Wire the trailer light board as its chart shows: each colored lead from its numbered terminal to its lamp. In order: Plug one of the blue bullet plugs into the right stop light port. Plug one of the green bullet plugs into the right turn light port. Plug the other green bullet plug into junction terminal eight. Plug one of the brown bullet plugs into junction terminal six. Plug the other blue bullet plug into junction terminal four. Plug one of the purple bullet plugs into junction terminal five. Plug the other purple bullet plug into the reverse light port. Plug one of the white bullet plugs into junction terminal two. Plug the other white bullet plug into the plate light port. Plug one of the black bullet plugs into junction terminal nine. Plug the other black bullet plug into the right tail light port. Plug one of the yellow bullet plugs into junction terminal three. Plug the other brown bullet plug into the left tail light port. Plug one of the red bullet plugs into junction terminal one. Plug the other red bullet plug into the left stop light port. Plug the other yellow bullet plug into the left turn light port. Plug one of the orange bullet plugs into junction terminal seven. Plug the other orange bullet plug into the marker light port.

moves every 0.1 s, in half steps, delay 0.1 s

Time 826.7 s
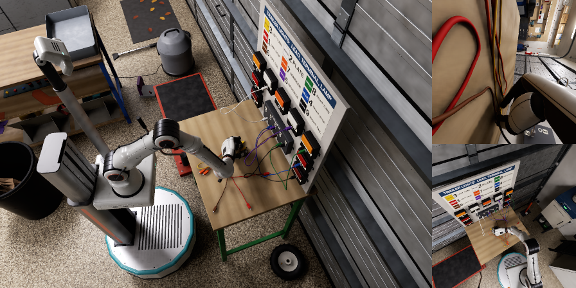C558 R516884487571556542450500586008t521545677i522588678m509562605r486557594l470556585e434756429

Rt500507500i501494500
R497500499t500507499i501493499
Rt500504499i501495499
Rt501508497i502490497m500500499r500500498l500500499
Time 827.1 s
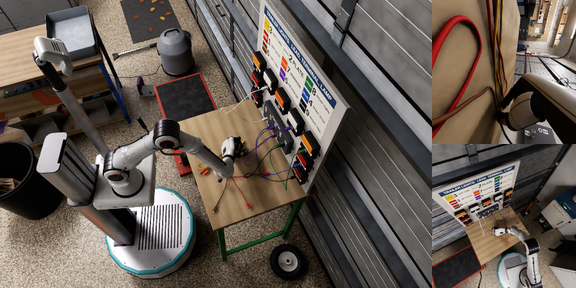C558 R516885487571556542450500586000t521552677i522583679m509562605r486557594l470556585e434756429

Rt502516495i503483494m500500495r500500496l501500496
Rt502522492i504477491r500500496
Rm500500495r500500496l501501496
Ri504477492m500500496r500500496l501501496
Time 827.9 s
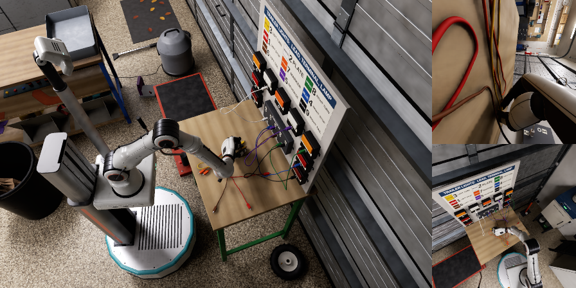C558 R515882487572556542450500587000t521554676i523582679m509562596r486557585l470557577e434755429

R476428492500512500500t501509497i501489496m500500496r499501496l500501497
R462416490500522500500t501510497i501488496m500500496l500501497
R453410490500532500500m500501496r500502498l500501498
R452406497501534497500t502514496i502487496r500502498
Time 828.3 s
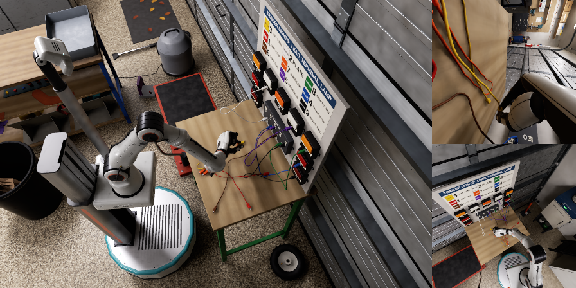C558 R510866484577556532462500592000t521553677i523581679m509563591r486558581l469559573e421742429

R458408505501534497500t502517494i503483494m500501498r500502499
R461412512500534496500t502519494i503481493r500502499
R464416517500534491500t503521493i504479492
R471428518501530488500t503521493i504478492
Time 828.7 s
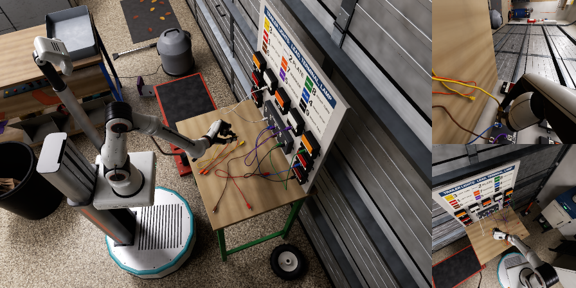C558 R501846485584554511487500599000t521553676i522582679m509564589r486561580l469559572e394728430

R477442518501524488500
R483454515499520489500
R486458513499518489500
R487462511499516489500t502519494i502480493
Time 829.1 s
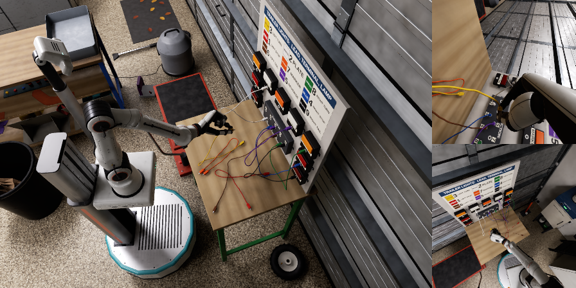C558 R497834488588547495506501600000t521554676i524581679m509564589r486561580l469559572e377724429

R487464511499514489500t502517494i502482493
R487466511499514489500t502514496i502485495
R489468510500514491500t502509497i502489496
R489468510498514492500
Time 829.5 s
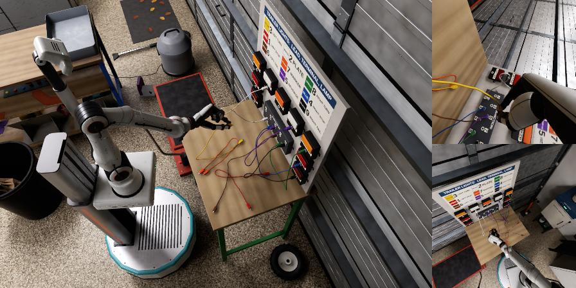C558 R494826490590541485517500599000t521553677i523582679m509564589r486561580l469559572e370723427

R490466511497514490500
R487464511497514490500t501511497i501490497
R486462511497514488500t501513496i501488496
R484458512497514488500t502515495i502486495
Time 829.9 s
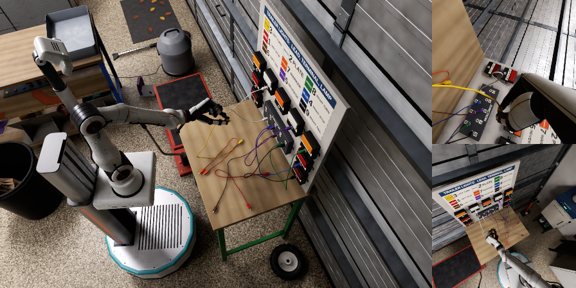C558 R492818493590534475527500596000t522552677i523581678m509564589r486561580l469559572e367723426

R480454514497516488500t502517494i503483494
R474442515496518487500t502519494i503481494
R468432517494518483500t502521493i503479492
R463422520491518482500t503522493i504478492
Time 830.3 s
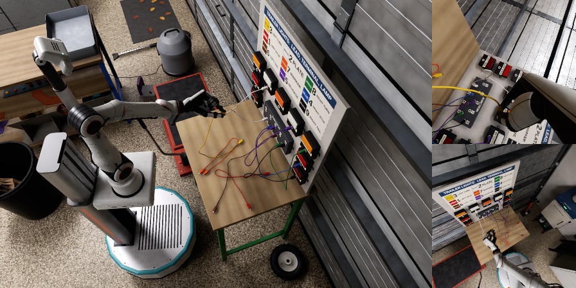C558 R487807496590525463538500592000t521553676i522581679m509564589r486561580l469559572e366723424

R455414522490520480500
R448410521489522477500
R445410520486522476500
R444410518484520477500
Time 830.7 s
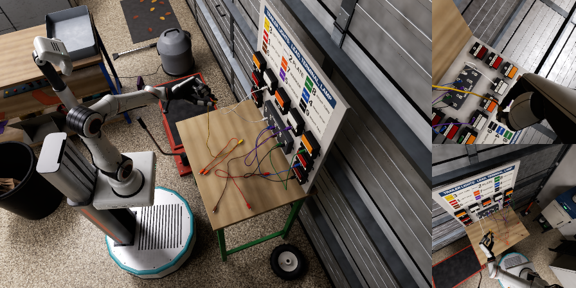C558 R476788500586508450550500586000t522553677i524581679m509564589r486561580l469559572e365723423

R444412518484518477500
R444410518484518477500
R446410517485518478500
R446410517487516482500
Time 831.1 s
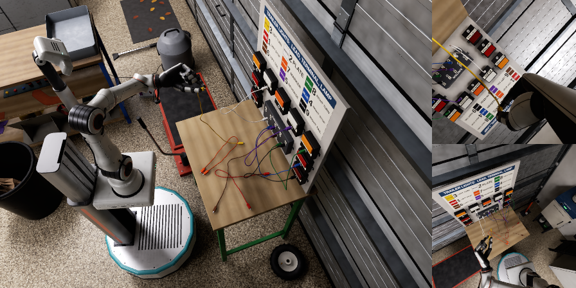C558 R463768504579488440560501580000t522553677i524581679m509564589r486561580l469559572e366723426

R447412514490514483500
R453420514490510485500
R457428512492508488500
R462436509496506491500
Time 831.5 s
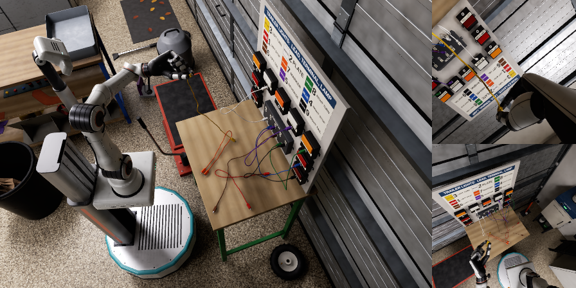C558 R452750507573476436566501575000t522553677i524581679m509564589r486561580l469559572e366723428

R469444509497504495500
R477456507
R481464502t502519493i502480492
R489478501t502517494i502482493
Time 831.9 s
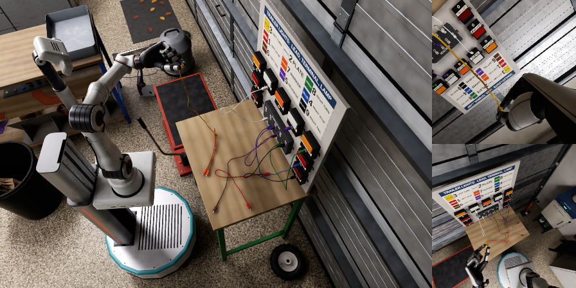C558 R445739509571473435568501574000t522553677i524581679m509564589r486561580l469559572e366723427

Rt502511497i501489496r499501499l500501499
Rt502510497i502490497
R501500497499500498500
hold
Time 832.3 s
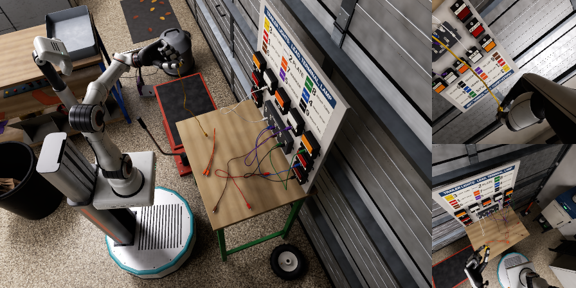C558 R444737509571472435568500573000t522553677i523582678m509564589r485562579l468560572e366723427

Rl501499501
hold
R501498497
hold
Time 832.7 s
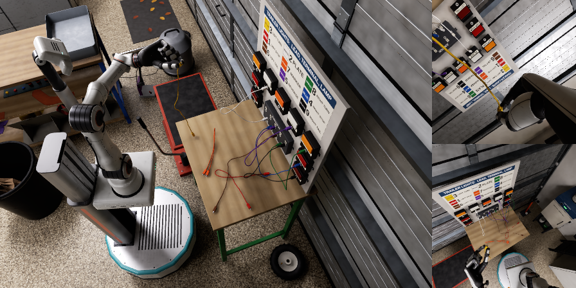C558 R444737509570472435568500573000t522553677i523582679m509564589r485562579l469559572e366723427

hold
hold
hold
hold
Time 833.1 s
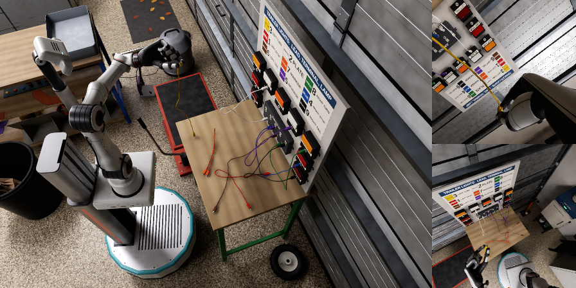C558 R444737509570472435568500573000t522553677i523582679m509564589r485562579l469559572e366723427

hold
hold
hold
hold
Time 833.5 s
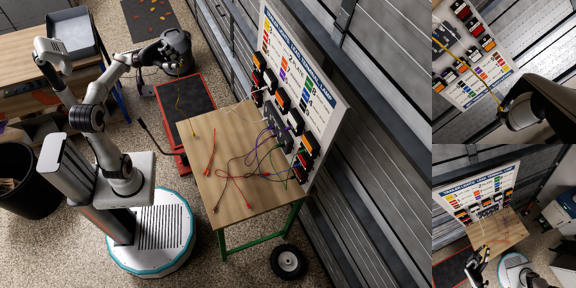C558 R444737509570472435568500573000t522553677i523582679m509564589r485562579l469559572e366723427

hold
hold
hold
hold
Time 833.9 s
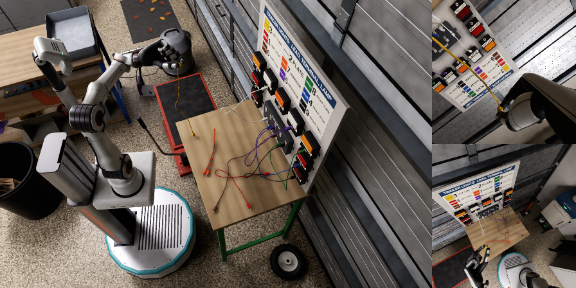C558 R444737509570472435568500573000t522553677i523582679m509564589r485562579l469559572e366723427

hold
hold
hold
hold
R515494504
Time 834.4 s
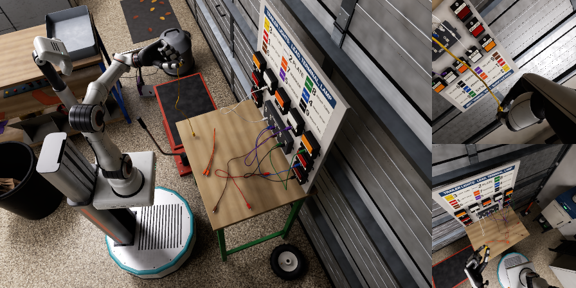C558 R444737509570472435568500573000t522553677i523582679m509564589r485562579l469559572e366723427

R530490512500498500500
R539490517501490502500
R541492516503480501500t501512496i502487495
R545502514503472501500t501514496i502485495
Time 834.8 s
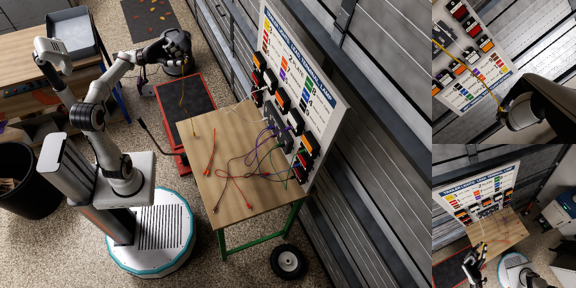C558 R451736513573473438565500576000t522553677i523582679m509564589r485562579l469559572e366723429

R548520512502466504500t501516495i502483494
R550552507503466507500t502519494i503481494
R547580500506470513500t502521493i503479492
R537594493506476517500i504478492
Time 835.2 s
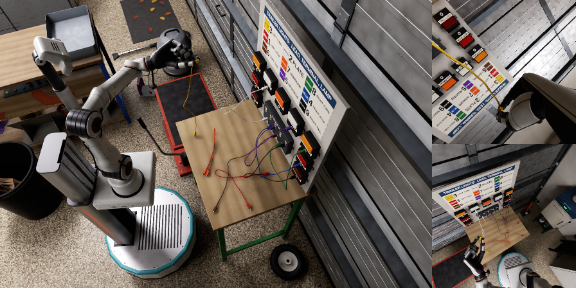C558 R462744516586477454548499588000t522553677i523582679m509564589r485562579l469559572e365723422

R530598488508478521500t502521492
R528598484509480522500
R529600482510482524500
R533598475510482524500
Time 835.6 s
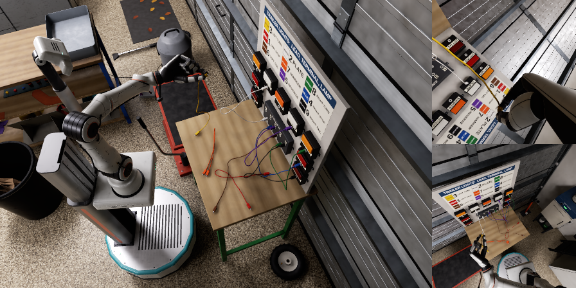C558 R469765515594492466534500594000t522554676i524582679m509564589r485562579l469559572e363724418

R536594469508480525500
R536584465506480522500
R534574464505482520500
R527564465504484518500
